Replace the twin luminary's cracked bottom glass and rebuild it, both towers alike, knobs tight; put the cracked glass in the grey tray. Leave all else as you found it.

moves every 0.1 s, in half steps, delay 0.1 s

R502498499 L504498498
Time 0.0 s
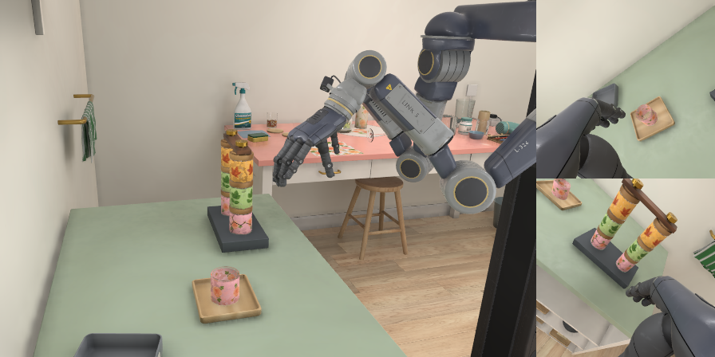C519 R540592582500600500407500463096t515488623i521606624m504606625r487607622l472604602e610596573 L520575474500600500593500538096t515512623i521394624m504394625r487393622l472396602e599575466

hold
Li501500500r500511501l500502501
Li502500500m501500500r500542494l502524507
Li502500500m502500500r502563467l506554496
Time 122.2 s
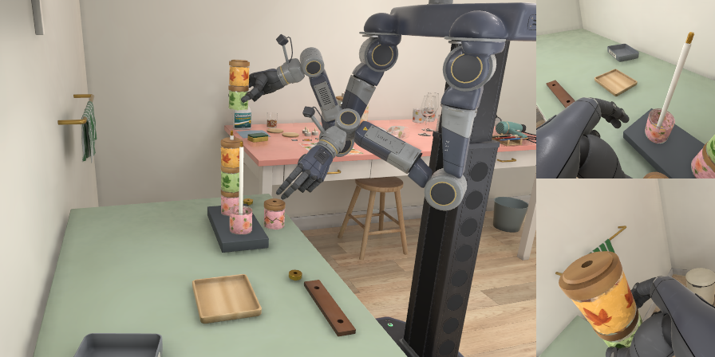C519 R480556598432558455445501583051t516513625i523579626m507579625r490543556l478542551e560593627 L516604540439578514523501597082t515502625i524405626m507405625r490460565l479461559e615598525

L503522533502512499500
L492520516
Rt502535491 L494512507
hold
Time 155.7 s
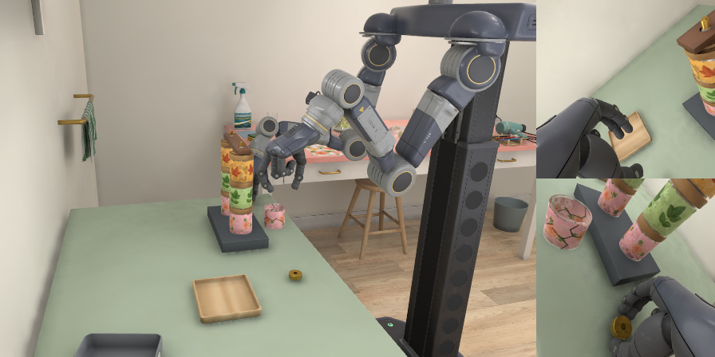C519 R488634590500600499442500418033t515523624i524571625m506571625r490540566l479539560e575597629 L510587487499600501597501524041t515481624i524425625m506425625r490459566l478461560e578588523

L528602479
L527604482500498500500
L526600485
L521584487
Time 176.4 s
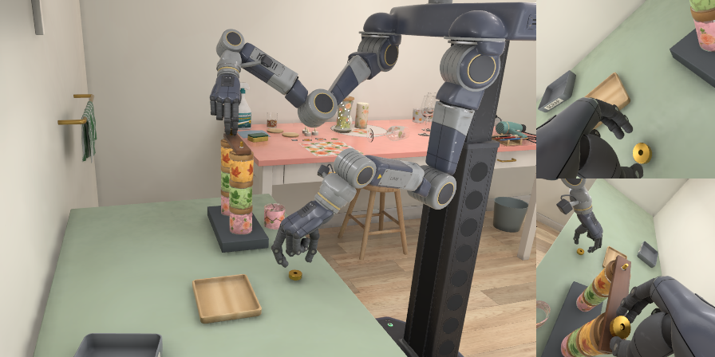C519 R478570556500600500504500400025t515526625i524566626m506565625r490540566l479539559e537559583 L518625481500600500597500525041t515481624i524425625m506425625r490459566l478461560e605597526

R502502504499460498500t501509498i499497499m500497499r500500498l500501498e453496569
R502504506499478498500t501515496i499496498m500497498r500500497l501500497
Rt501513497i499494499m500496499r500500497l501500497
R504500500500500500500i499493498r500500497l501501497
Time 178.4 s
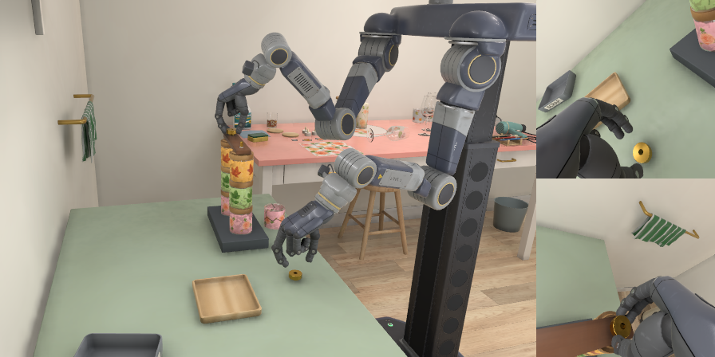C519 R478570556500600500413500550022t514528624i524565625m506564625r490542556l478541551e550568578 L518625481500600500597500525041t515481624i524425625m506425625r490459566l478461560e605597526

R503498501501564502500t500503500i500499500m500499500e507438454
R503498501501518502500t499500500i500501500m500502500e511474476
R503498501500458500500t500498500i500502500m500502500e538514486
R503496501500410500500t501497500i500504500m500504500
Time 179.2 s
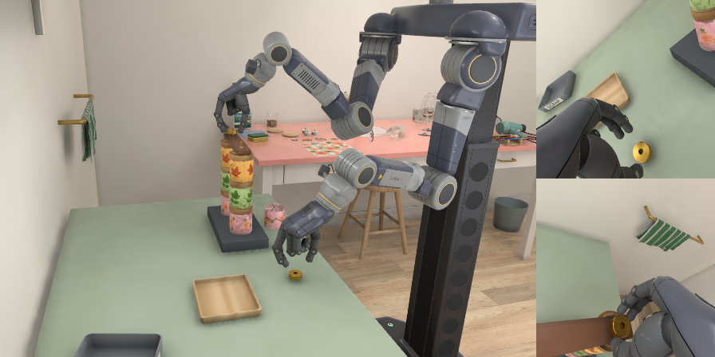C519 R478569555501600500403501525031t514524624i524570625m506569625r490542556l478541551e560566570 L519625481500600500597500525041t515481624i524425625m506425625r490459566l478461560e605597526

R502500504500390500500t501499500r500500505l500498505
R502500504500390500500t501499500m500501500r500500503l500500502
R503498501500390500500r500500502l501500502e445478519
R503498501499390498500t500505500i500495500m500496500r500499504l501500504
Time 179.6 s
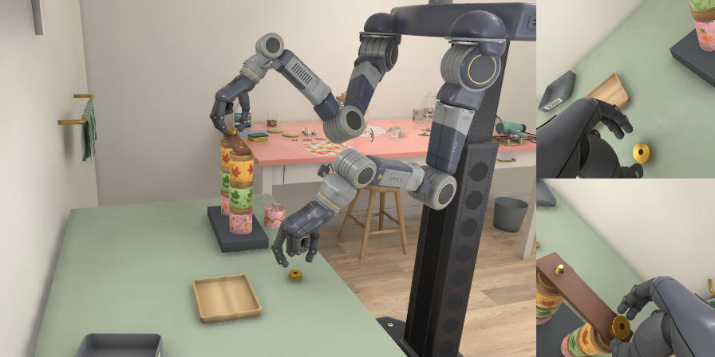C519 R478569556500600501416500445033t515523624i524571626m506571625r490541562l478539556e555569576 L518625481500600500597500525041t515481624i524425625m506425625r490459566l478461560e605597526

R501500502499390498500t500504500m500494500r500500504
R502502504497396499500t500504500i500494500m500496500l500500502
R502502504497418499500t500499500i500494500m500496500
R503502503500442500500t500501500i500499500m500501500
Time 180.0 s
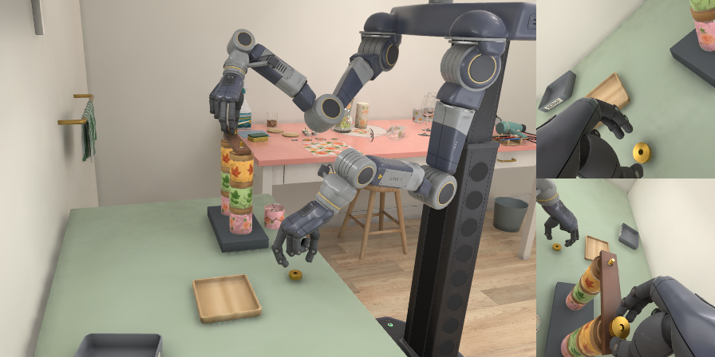C519 R478569556500600500483500402026t515525624i524566626m506566625r490540566l479539560e540562581 L518625481500600500597500525041t515481624i524425625m506425625r490459566l478461560e605597526

R503500501501452502500t500505499i499497499m500499500r500500499l500500499e460488539
R503500501500454500500t501510498i499495498m500496499r500500497l501500497e448498572
R502502506499484498500t501513497i499495498m500495498e466512564
R502502504499546498500r500500497l501501497
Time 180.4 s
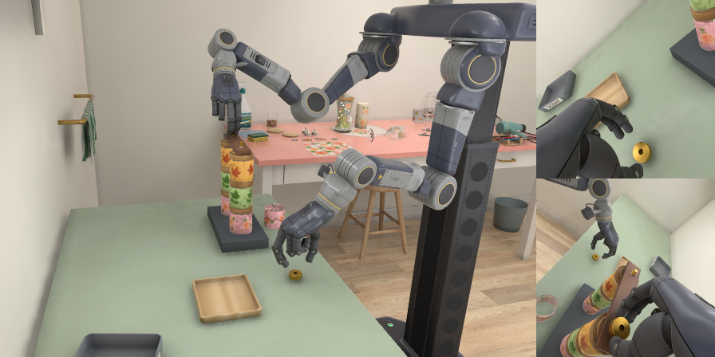C519 R478570555499600500520500402025t516525624i524564625m506565625r490540566l479539559e531559591 L519625481500600500597500525041t515481624i524425625m506425625r490459566l478461560e605597526

R503502501500592500500t499511497i499493498m500494498r500500497l501500497
R503500501500608500500m500493498r500500497l500500498
R501500502500610500500r500500497l500500498
R501502502500610500500i499494499r500500497l500500498
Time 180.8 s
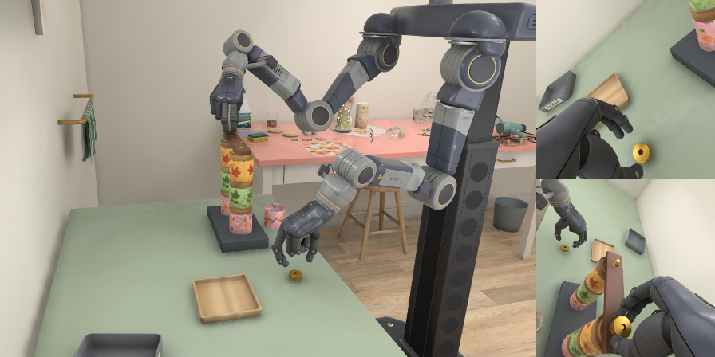C519 R478570556500600500471500404022t515528624i524564625m506565625r490540561l479539555e538569592 L519625481500600500597500525041t515481624i524425625m506425625r490459566l478461560e605597526

R502500504500610500500
R502500504500610500500t502511497r500501498l500501498
R502502504500608500500
R502500504500608500500
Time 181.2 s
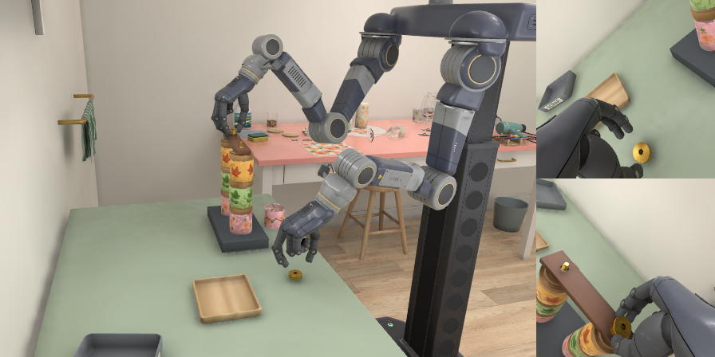C519 R478570555500600500410500457022t515528624i524563625m506565625r490540558l479540553e548575588 L519625481500600500597500525041t515481624i524425625m506425625r490459566l478461560e605597526

R503500503500608500500r499501499l500501499
R503502503502608499500
R502500504502608499500e500444444
R502500506500610500500r500501499e506424430
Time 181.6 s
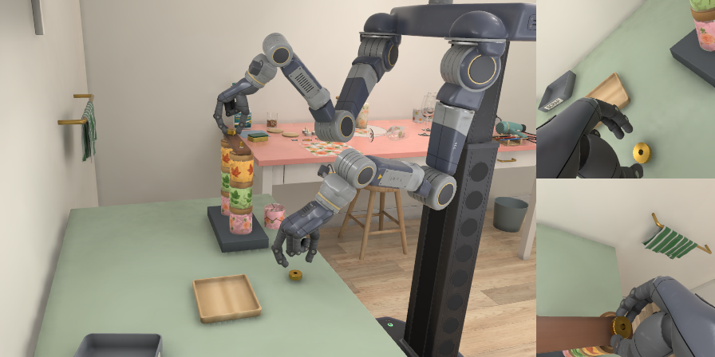C519 R477570555500600500407500536022t516528624i524564625m506565625r490542557l478541551e550570580 L518625481500600500597500525041t515481624i524425625m506425625r490459566l478461560e605597526

R503500503500590500500t500507499i500497499m500497499e507422439
R505500502502552499500t500501500i500501500m500501500r500499500
R505500502500500500500t500499500i500502500m500502500r500499501e515490485
R503498503500442500500t500497500i499502500m500502500e535534501
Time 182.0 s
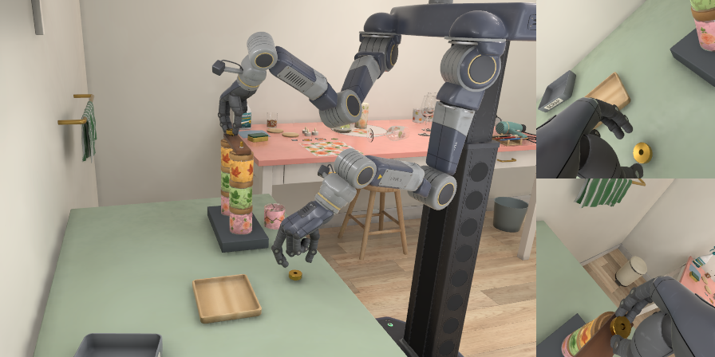C519 R477570555500600500447500584023t516528624i524565625m507566625r490542556l478541551e551556568 L518625480500600500597500525041t515481624i524425625m506425625r490459566l478461560e605597526

R503496503500404500500t500496500i500503500m500503500
R502494504498390501500i500503500m500503500
R500494504498388501500t500499500
R500496504500390500500
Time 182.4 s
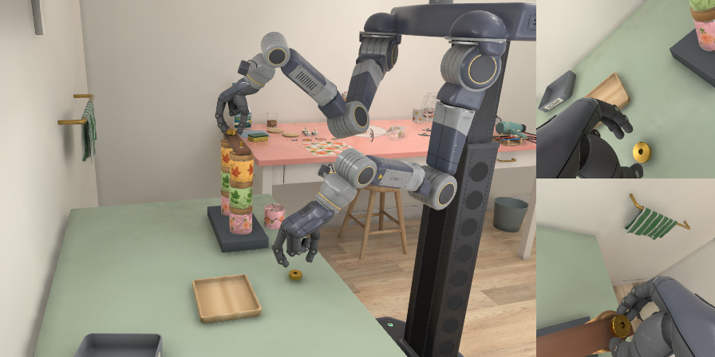C519 R478570555501600500408501539031t516524624i524569626m507570625r490541557l478541551e558566571 L519625481500600500597500525041t515481624i524425625m506425625r490459566l478461560e605597526

R501498502501390502500i500502500m500501500r500500502l500500502
R501498502499390503500t499499500r500501504l500499503
R502500504500390500500r500499505l501497504
R502498504500390500500r500499503l501498505
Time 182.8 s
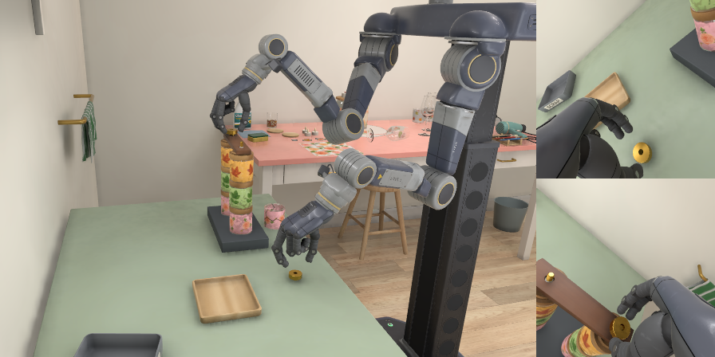C519 R478569555500600500409500458033t516524624i524571626m507571625r490541559l478541553e555571577 L519625481500600500597500525041t515481624i524425625m506425625r490459566l478461560e605597526

R502500504499390498500r500500502l500500503
R502502504499390498500r500500502l500501503
R502502504497402499500t500504500i500494500m500495500r500500504l500500503
R502500504497428499500
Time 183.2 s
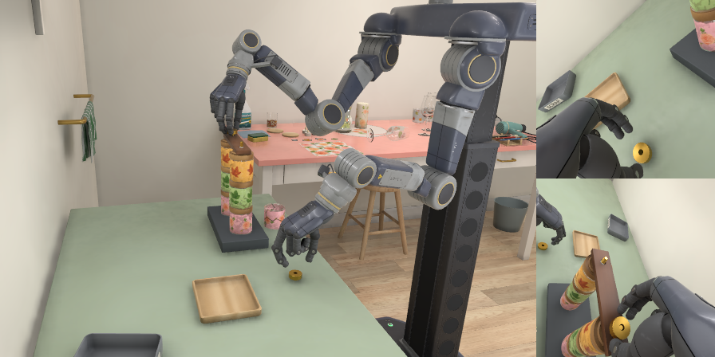C519 R478570556500600501471500404034t515523624i524571626m507571625r490541563l478539558e541565583 L518625481500600500597500525041t515481624i524425625m506425625r490459566l478461560e605597526

R503500501500448500500t500504500i500494499m500495500
R503500501500454500500t500499500i500495500m500495500e467478525
R503500501500454500500t500501500i500498500m500499500e457486553
R502502504500468500500t500507498i499497499m500499499r500500499l501500498e463492552
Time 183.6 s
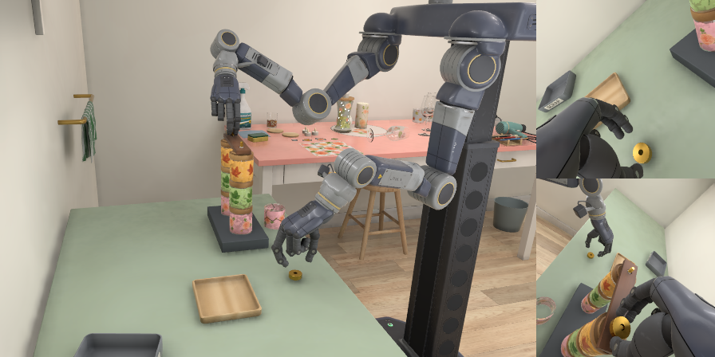C519 R478570555500600500517500401025t515525624i524565625m507565625r490540566l478539560e533559588 L519625481500600500597500525041t515481624i524425625m506425625r490459566l478461560e605597526

R502502506500486500500t501513497i499496498m500498498r500500497l501500497
Rt501512497i499494498m500496498
Ri499492498m500495498r500500497l501500497
R503500501499502498500r500500497
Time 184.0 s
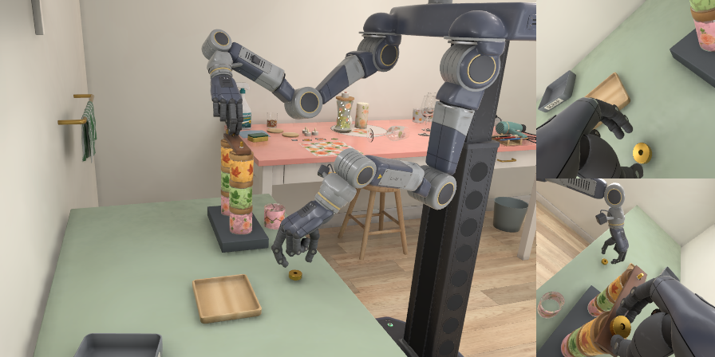C519 R477570556500600500532500405023t515528624i524565625m506565625r490540564l479539557e528558594 L518625481500600500597500525041t515481624i524425625m506425625r490459566l478461560e605597526

R503500501500530500500l501500498
R503498501500572500500r500500497l500500498
R503500503500600500500
R503500503500608500500r500501497l500500498
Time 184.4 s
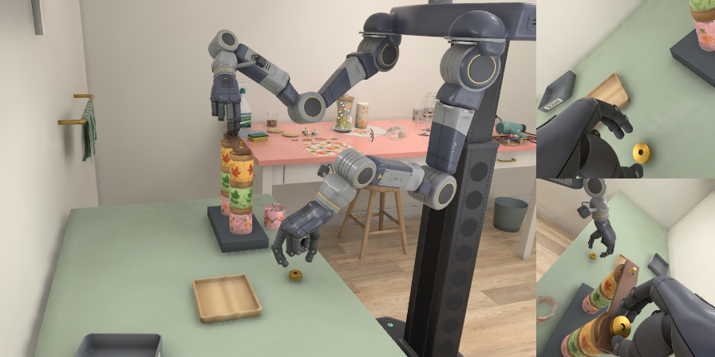C519 R477570556500600500506500400022t514528624i524565625m507565624r490540561l479539555e532563594 L518625481500600500597500525041t515481624i524425625m506425625r490459566l478461560e605597526

R503500501500608500500
R503500501500608500500
R503498501502608499500t504511498r499501498l500501499
R503500501502608499500
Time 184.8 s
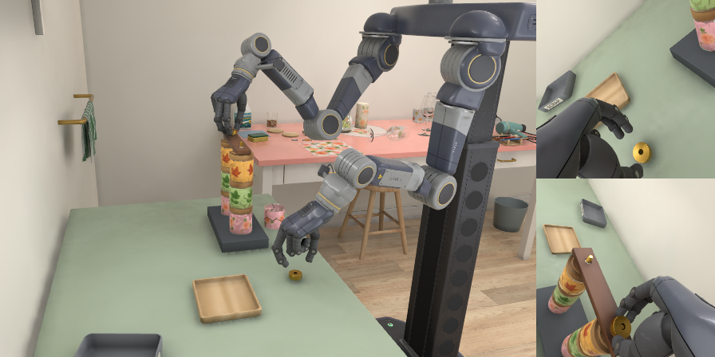C519 R478570556500600499431500427022t514528623i524565625m507565624r490541558l479539553e545574590 L519625481500600500597500525041t515481624i524425625m506425625r490459566l478461560e605597526

R503500501500608500500
R503500501500608500500m499495499r500501499l500501499
R503500501502608499500
R503500501502608499500
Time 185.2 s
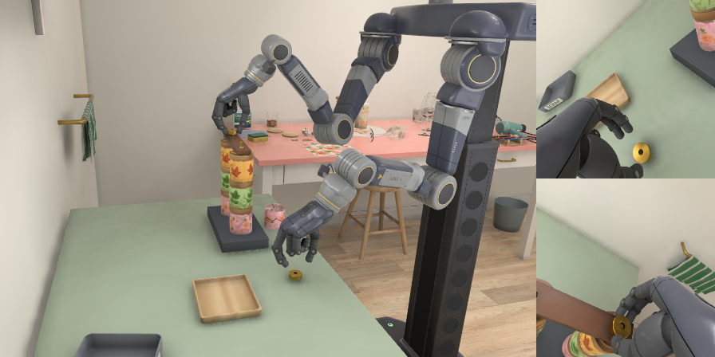C519 R477570556500600499400500501022t515528624i524565625m506565624r490542556l478540552e551574584 L519625481500600500597500525041t515481624i524425625m506425625r490459566l478461560e605597526

R503500501502608499500e493442447
R501498502502608499500t502510498r500501500l500501500e500422433
R503498501502582499500t501505499i499496499m500498499e504426442
R503498501501544502500t500501500i500501500m500501500r500499500l500499500
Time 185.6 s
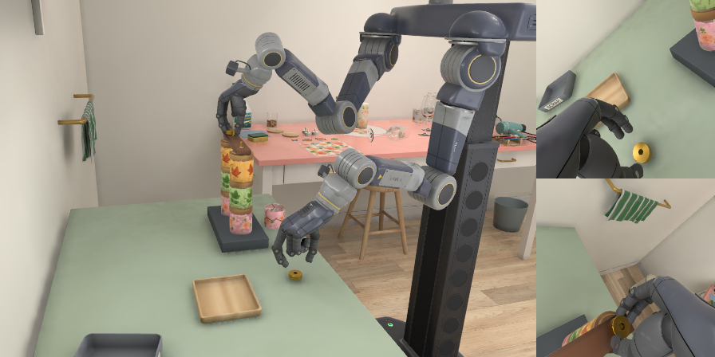C519 R477570556500600500433500574022t515527624i524565625m506564625r490543556l478541551e550562572 L519625481500600500597500525041t515481624i524425625m506425625r490459566l478461560e605597526

R503498501500488500500t500498500i500502500m500502500r500499500l500499500e525496483
R503498503500430500500t501497500i500503500m500502500e549534493
R503496503500398500500t501496500i500503500m500503500
R501494502500390500500i500503500m500503500
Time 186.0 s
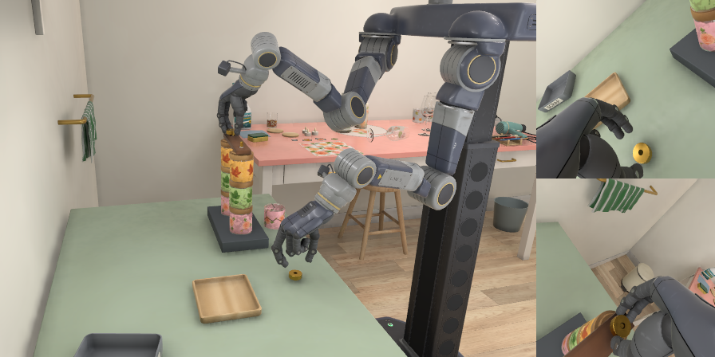C519 R478570556501600500429500570027t515526624i524568626m506567625r490542556l478541551e556560568 L518625481500600500597500525041t515481624i524425625m506425625r490459566l478461560e605597526

R499494503499390503500t500498500i500502500
R500498504499390503500i500502500
R502498506500390500500m500501500r500498503l501498502
R502498504500390500500r500499506l501499505e466496518
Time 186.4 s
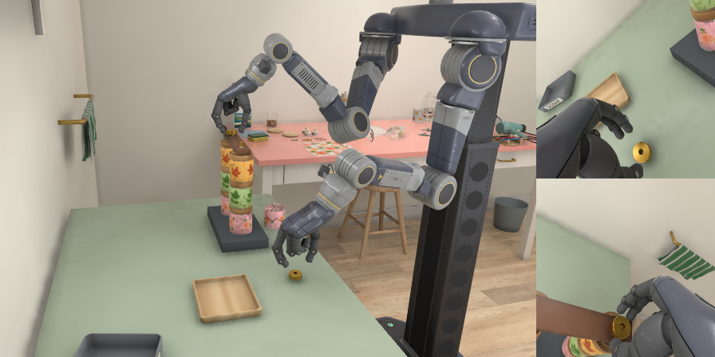C519 R478569555500600500400500494033t515523624i524571626m506570625r490542556l478541551e559570574 L519625481500600500597500525041t515481624i524425625m506425625r490459566l478461560e605597526

R502500504500390500500i499500500m501501500r500499505
R501498502500390500500t500501500i499498500m501500500r500500507l501500506
R501500502500390500500t500505500i499494500m500495500
R502502504499390498500i500494500
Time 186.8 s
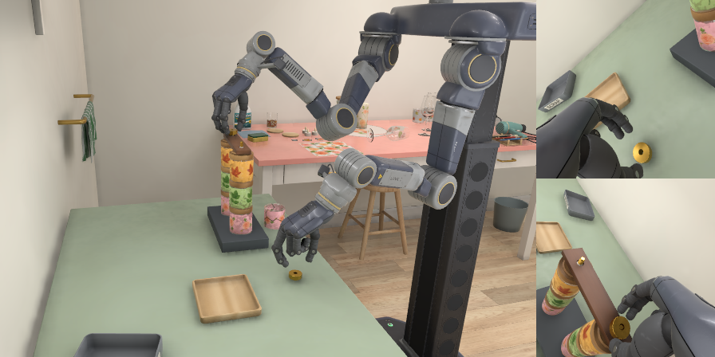C519 R478569555500600501437500422033t515523624i524571626m506571625r490540563l479539557e549568579 L519625481500600500597500525041t515481624i524425625m506425625r490459566l478461560e605597526

R502502504497406499500t500501500i500494500m500495500l500500501e441458520
R503500503497434499500t500498500i500495500m500495500
R505500502500452500500t500503499i500497499m500499499
R503498501500456500500t500509498i499495498m500498498r500500498l500500498e459488543
